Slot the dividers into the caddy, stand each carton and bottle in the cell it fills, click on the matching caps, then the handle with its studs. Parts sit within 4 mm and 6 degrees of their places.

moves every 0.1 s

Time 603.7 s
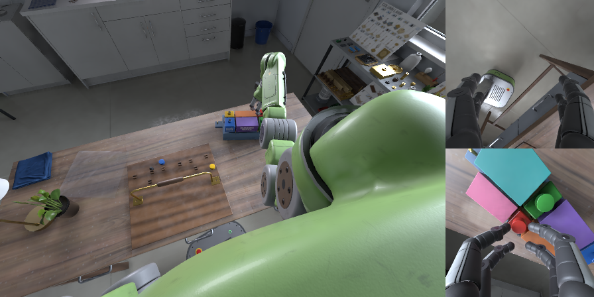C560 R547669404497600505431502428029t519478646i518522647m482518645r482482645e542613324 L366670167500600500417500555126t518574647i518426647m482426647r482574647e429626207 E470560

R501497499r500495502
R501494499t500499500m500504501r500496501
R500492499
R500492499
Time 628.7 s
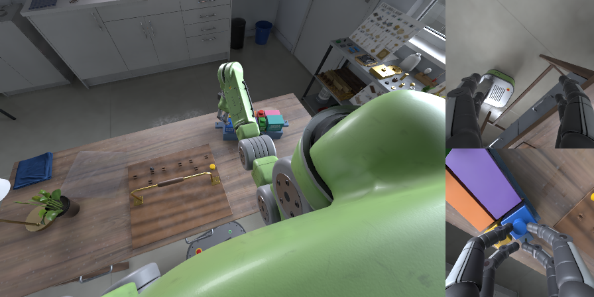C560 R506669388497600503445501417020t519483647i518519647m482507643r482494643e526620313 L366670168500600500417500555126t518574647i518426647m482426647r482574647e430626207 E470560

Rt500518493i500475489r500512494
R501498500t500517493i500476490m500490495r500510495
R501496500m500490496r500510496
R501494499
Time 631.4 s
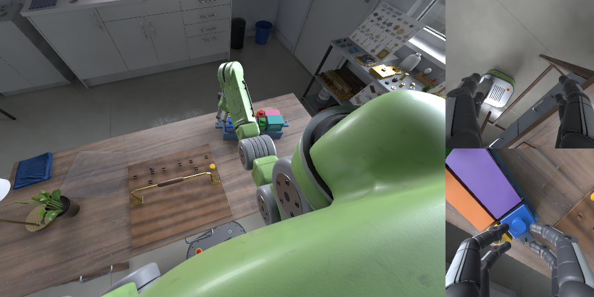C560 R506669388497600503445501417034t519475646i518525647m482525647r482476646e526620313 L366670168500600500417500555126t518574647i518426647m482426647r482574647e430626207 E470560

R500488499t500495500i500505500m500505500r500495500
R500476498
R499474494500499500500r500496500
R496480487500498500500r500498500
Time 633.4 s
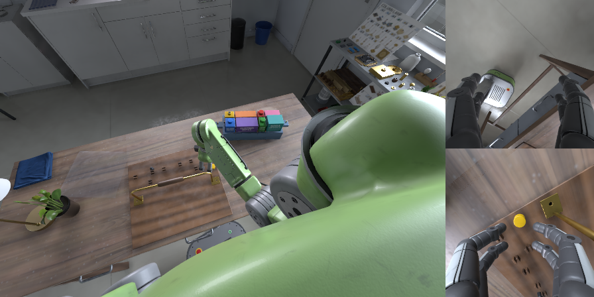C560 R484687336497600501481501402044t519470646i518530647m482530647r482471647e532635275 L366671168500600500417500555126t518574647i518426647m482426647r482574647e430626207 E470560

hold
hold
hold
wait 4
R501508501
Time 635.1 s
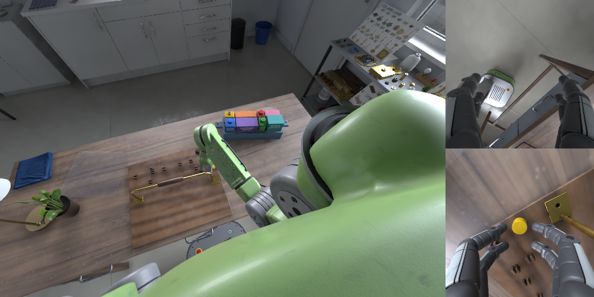C560 R484694337496600500481500402037t519474647i518527647m482527647r482473647e533637275 L366671168500600500417500555126t518574647i518426647m482426647r482574647e430626207 E470560

Rt500512500i500488500m500488500r500512500
Rt500502499i500496499m500496499r500504499
Rt500505498i500492497m500493497r500507497
Rt500508497i500487495m500489496r500511496
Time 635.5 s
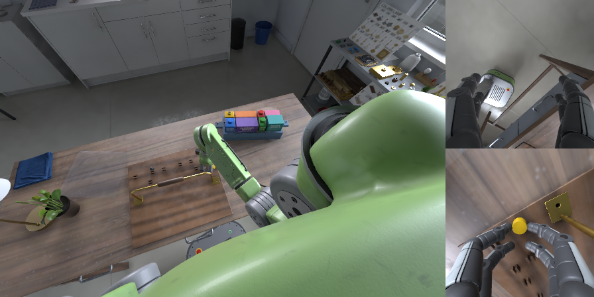C560 R484694336496600500481500402022t519481646i518519646m482516645r482484645e533637275 L366671168500600500417500555126t518574647i518426647m482426647r482574647e430626207 E470560

Rt500509497
Rt500510497i500487496m500493498r500507498
R502496500m500496499r500504499
R502491500i500486496
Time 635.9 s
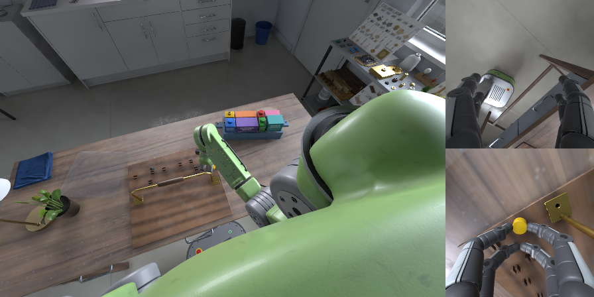C560 R484694337496600500481500402021t519483646i518519646m482507643r482493643e533637275 L366671168500600500417500555126t518574647i518426647m482426647r482574647e430626207 E470560

R501484500
R501480500
R501485500
hold
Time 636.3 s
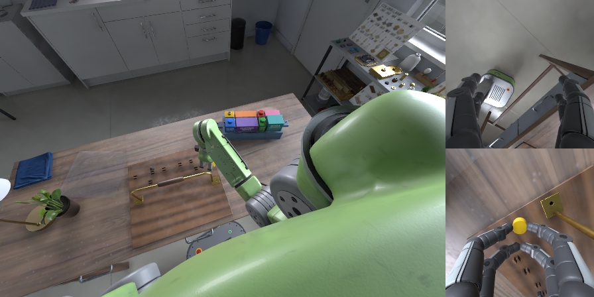C560 R484687337496600501481500402020t519482646i518519647m482507643r482493643e532635275 L366671168500600500417500555126t518574647i518426647m482426647r482574647e430626207 E470560

hold
hold
R504490509500501500500
R507480519500503500500
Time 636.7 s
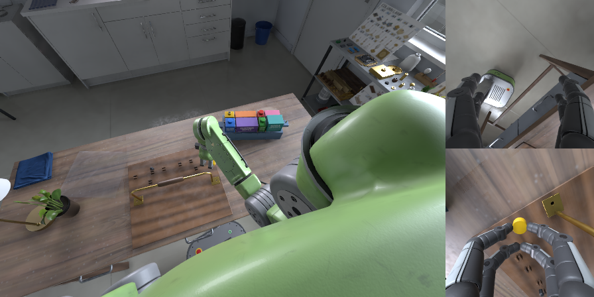C560 R485684339496600501480500402020t519482646i518519647m482507643r482493643e532634276 L366671168500600500417500555126t518574647i518426647m482426647r482574647e430626207 E470560

R510472528500505500500
R512467534500506500500
R513466538500506500500
R514467540500507500500
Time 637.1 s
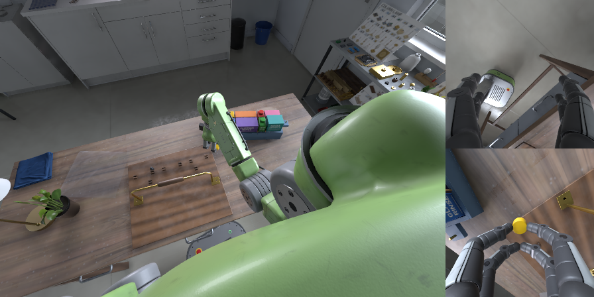C560 R489671354496600500471499404020t519482646i518519647m482507643r482493643e528628286 L366671168500600500417500555126t518574647i518426647m482426647r482574647e430626207 E470560

R515469541500507500500
R515471542501507499500
R516474544501507499500
R516477545500508500500
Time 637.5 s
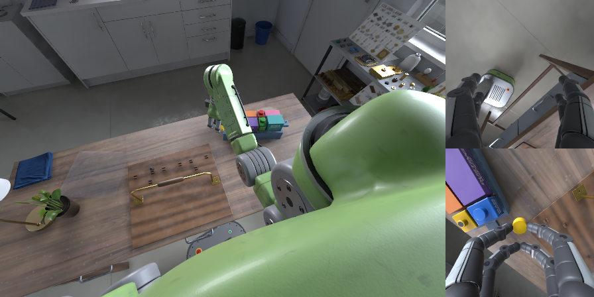C560 R496659373496600501461499408020t519482646i518519647m482507643r482493643e524619301 L366671168500600500417500555126t518574647i518426647m482426647r482574647e430626207 E470560

R517481547501508500500
R517486547501508500500
R516494547501508500500
R516503546502508500500
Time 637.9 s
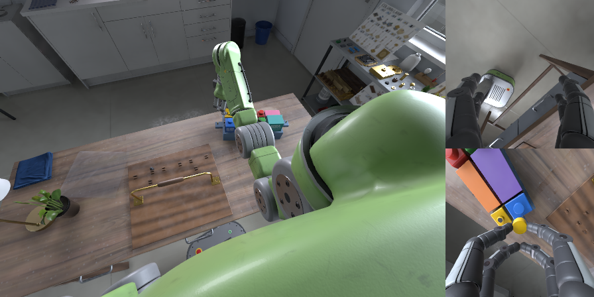C560 R503655393497600501450499413020t519482646i518519647m482507643r482493643e524612318 L366670168500600500417500555126t518574647i518426647m482426647r482574647e430626207 E470560

R513515537502507500500
R509523525502505501500
R505524513
R503520504
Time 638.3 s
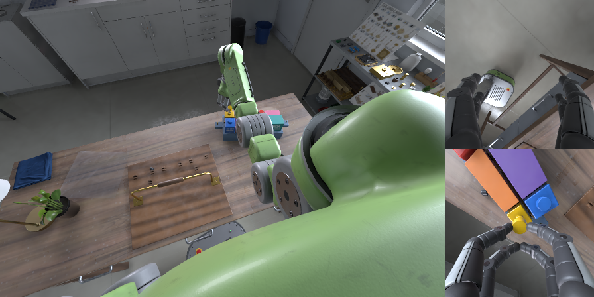C560 R506663403496600501445499416020t519482646i518519647m482507643r482493643e524612327 L366670167500600500417500555126t518574647i518426647m482426647r482574647e430626206 E470560

R501512499501500500500
R500504499
R500500499501500500500
R500500499
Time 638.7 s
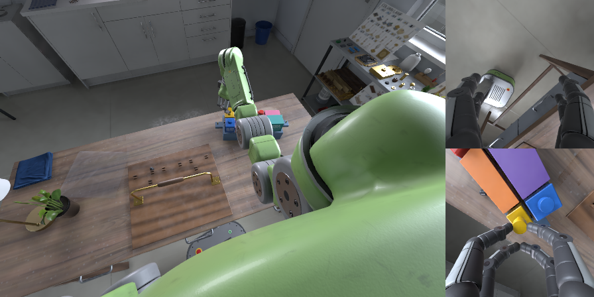C560 R506665403497600502445500416020t519482646i518519647m482507643r482493643e525614327 L366670167500600500417500555126t518574647i518426647m482426647r482574647e430626207 E470560

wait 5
R501500499
hold
hold
hold
R501501498500501500500
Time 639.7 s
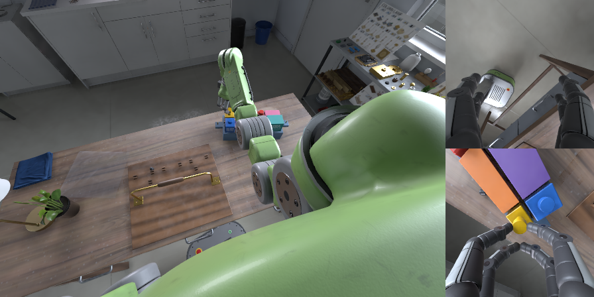C560 R506666403497600502445500417020t519482646i518519647m482507643r482493643e524614327 L366670167500600500417500555126t518574647i518426647m482426647r482574647e430626207 E470560

R501502498
R501503499
R501503499
R501504499
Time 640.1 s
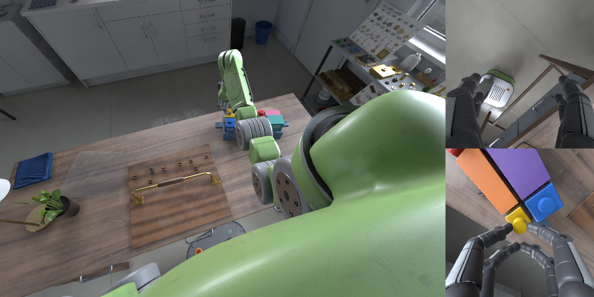C560 R506667403497600502444500417020t519482646i518519647m482507643r482493643e525615326 L366670167500600500417500555126t518574647i518426647m482426647r482574647e430626207 E470560

R501504499
R501503499
hold
hold
hold
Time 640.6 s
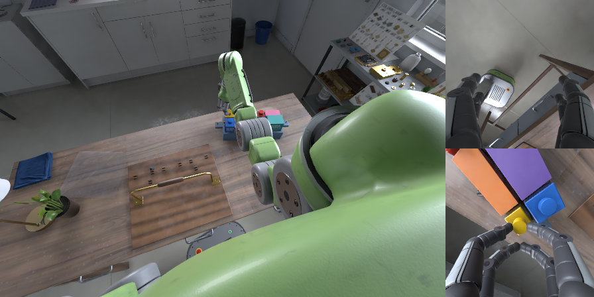C560 R506669402497600502444500417020t519482646i518519647m482507643r482493643e525616326 L366670167500600500417500555126t518574647i518426647m482426647r482574647e430626207 E470560

R501501500501501501500t500514495i500480492m500492496r500508496
R501504500t500512495i500483493
Rt500504499i500494498m500498499r500502499
Rt500499500i500501500m500501501r500499501
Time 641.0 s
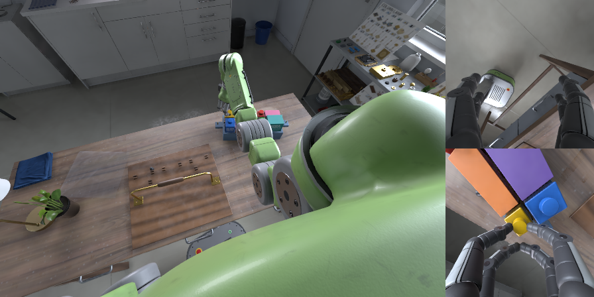C560 R506670403496600503444500417021t519482646i518519647m482506643r482494643e525616326 L366670167500600500417500555126t518574647i518426647m482426647r482574647e430626207 E470560

Rt500498500i500501500m500502501r500498501
Rt500498500i500502500m500503500r500497500
Rt500498500i500502500m500503500r500497500
Rt500496500i500504500m500508501r500492501
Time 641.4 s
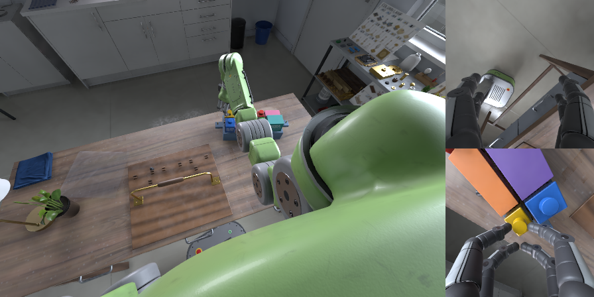C560 R506670403496600503444500417026t519480647i518521647m482509643r482491643e525616326 L366670167500600500417500555126t518574647i518426647m482426647r482574647e430626207 E470560

Ri500503500m500511502r500489502
Rt500498500i500501500m500510503r500490503
Rm500507502r500492502
Rm500505501
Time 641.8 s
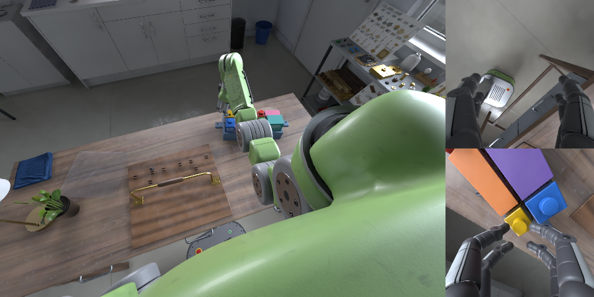C560 R506670403496600503444500417032t519476647i518524647m482520646r482480646e525616326 L366670167500600500417500555126t518574647i518426647m482426647r482574647e430626207 E470560

R501497499
R501494499
R501493499
R501493499r500499500
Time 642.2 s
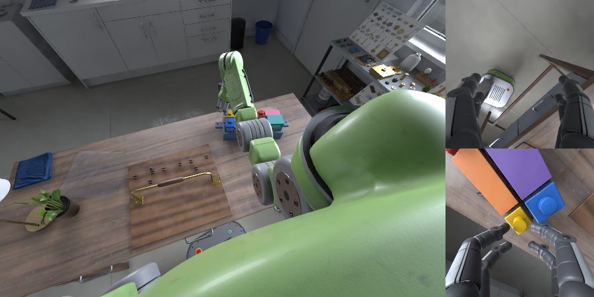C560 R506668403496600503444500417031t519476647i518524647m482523646r482477646e525616326 L366670167500600500417500555126t518574647i518426647m482426647r482574647e430626207 E470560

hold
hold
hold
Rt500505500i500495500m500496500r500504500
hold
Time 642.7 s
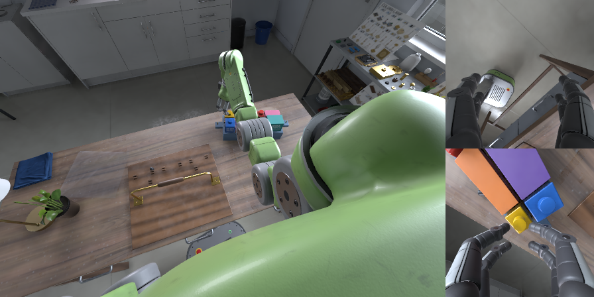C560 R506667403496600503444500417029t519478647i518523647m482523646r482477646e525615326 L366670167500600500417500555126t518574647i518426647m482426647r482574647e430626207 E470560

Rt500505500i500495500m500496500r500504500
Rt500505500i500494500m500496500r500504500
Rt500505500i500495500m500496500r500504500
Rt500505500i500494500m500496500r500504500
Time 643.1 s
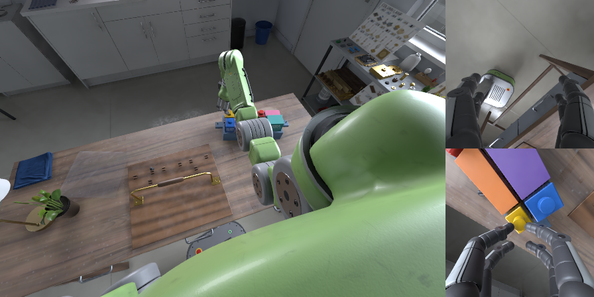C560 R506667403496600503444500417015t519485647i518516647m482517646r482483646e525615326 L366670167500600500417500555126t518574647i518426647m482426647r482574647e430626207 E470560

Rt500505500i500494500m500496500r500504500
Rt500505500i500494500m500496500r500504500
Rt500505500i500494500m500496500r500504500
Rt500505500i500494500m500496500r500504500
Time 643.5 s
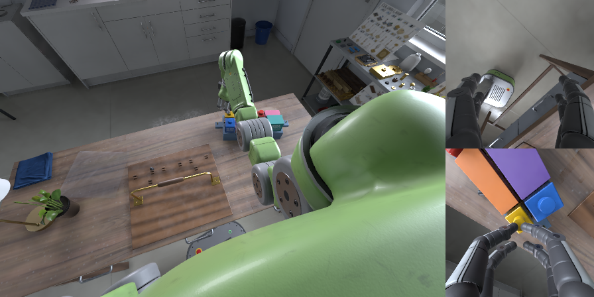C560 R506667403496600503444500417002t519491647i518509647m482513646r482487646e525615326 L366670167500600500417500555126t518574647i518426647m482426647r482574647e430626207 E470560

Rt500505499m500496500r500504500
Rt500504499m500496500r500505500
R501500499t500503500i500497499m500496500r500505500
R501503499m500495500r500505500
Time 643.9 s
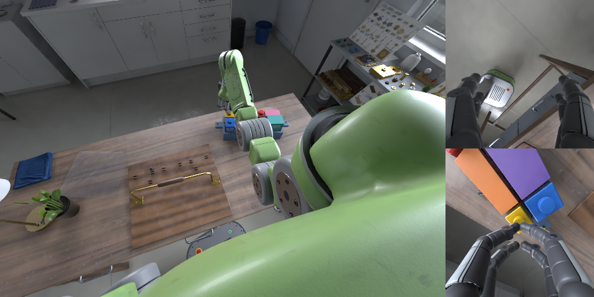C560 R506667403496600503444500417000t519494647i518507648m482508646r482492647e525615326 L366670167500600500417500555126t518574647i518426647m482426647r482574647e430626207 E470560

R501505499t500502499i500495498m500498499r500502499
R501505500t500506498i500492497m500495498r500505498
R501508500t500511495i500484493m500487494r500513494
R501511500t500517491i500477487m500480489r500521489
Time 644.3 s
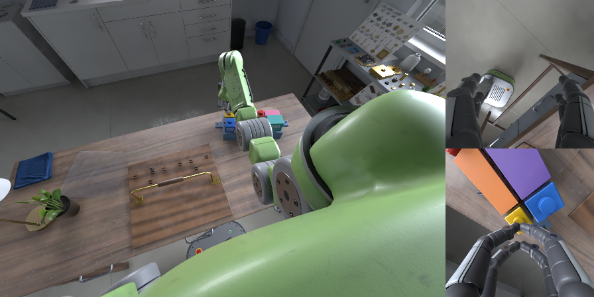C560 R506668403496600503444501417000t519495647i518506647m482506646r482494646e525616327 L366671168500600500417500555126t518574647i518426647m482426647r482574647e430626208 E470560

R501512499t500517491i500474486m500478488r500522488
hold
R501509499i500475487
R501504499
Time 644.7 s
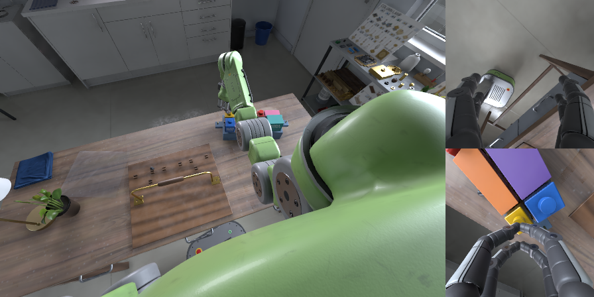C560 R506668404497600504444501417000t519496647i518506646m482505646r482495646e524616328 L366671168500600500417500555126t518574647i518426647m482426647r482574647e430626208 E470560

R502500499
R502498500
Rt499513492i500479488m500482490r500518490
R501498498t499501497i500494495m500496496r500504496
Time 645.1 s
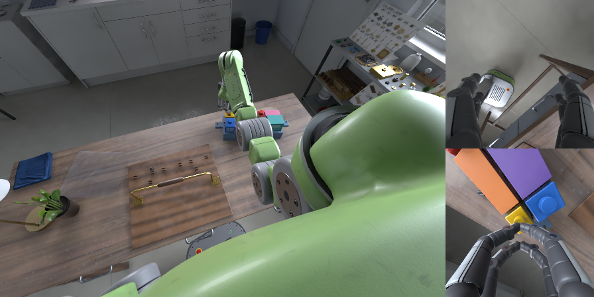C560 R506668403496600503444500417000t519496647i518506647m482506646r482495646e525615326 L366670167500600500417500555126t518574647i518426647m482426647r482574647e430626206 E470560

Rt500486500i500511499m500512500r500488500
Rt500482500i500518500m500517501r500482501
hold
Ri500510501m500509501
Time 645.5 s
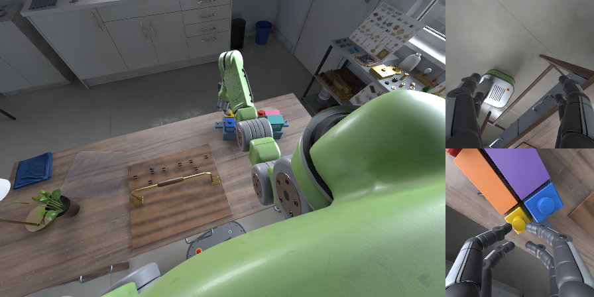C560 R506667403496600503444500417025t518478646i518519646m482520646r482480646e525616326 L366670167500600500417500555126t518574647i518426647m482426647r482574647e430626207 E470560

hold
hold
R501501499
R501504499
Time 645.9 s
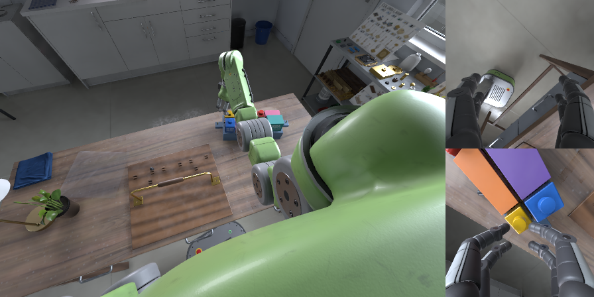C560 R506668403496600503444500417031t518476646i518523646m482523647r482477647e525616326 L366670167500600500417500555126t518574647i518426647m482426647r482574647e430626207 E470560

R501506499
R501506500
R501504500
R501502499
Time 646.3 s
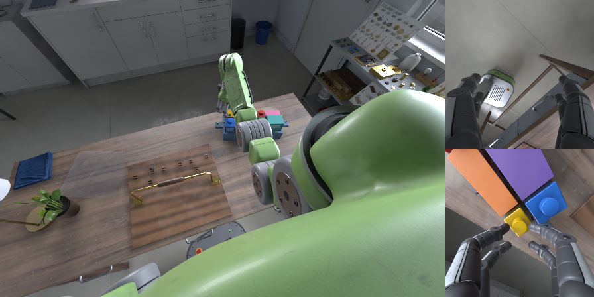C560 R506670403496600503444500417031t518476646i518523646m482523647r482477647e525617326 L366670167500600500417500555126t518574647i518426647m482426647r482574647e430626207 E470560

hold
hold
Rt500505500i500495500m500495500r500505500
Rt500509500
